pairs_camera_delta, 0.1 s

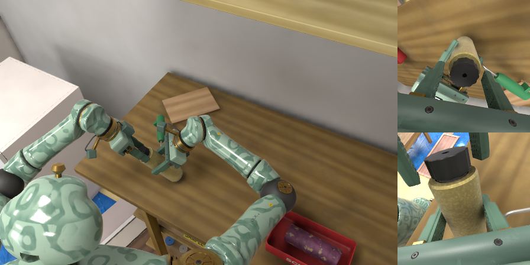R -137 100 1112, -68 53 51, -9 -75 66, 52. L -174 59 1061, 59 49 64, -38 -53 76, 60. Base. Camera 1778, -6 -65 -76

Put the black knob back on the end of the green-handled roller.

R: position x=+0 y=+1 z=+2 rotation rx=+0.0 ry=-0.3 rz=+0.3 grip=-10 | L: position x=+0 y=+0 z=+1 rotation rx=-1.2 ry=-1.1 rz=-1.4 | base forward=+0 left=+0 turn_left=+0.0
